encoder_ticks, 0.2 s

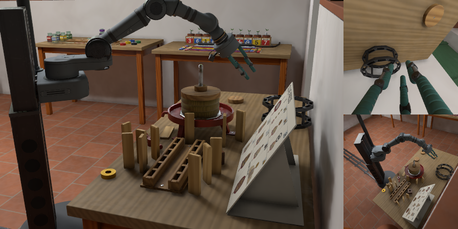R joints 8 3 49 65 -3 29 -31, 863 -135 199, 64 -9 -77, -10 98 -19, 40. Torso joints 694. Base. Camera 12 -1556 556, 30 90 -32, 95 -33 -2
2136,2083,2611,2792,2011,2380,1696,40,694,0,0,2048

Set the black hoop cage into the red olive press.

2098,2107,2664,2827,2183,2179,1864,40,694,0,0,2048
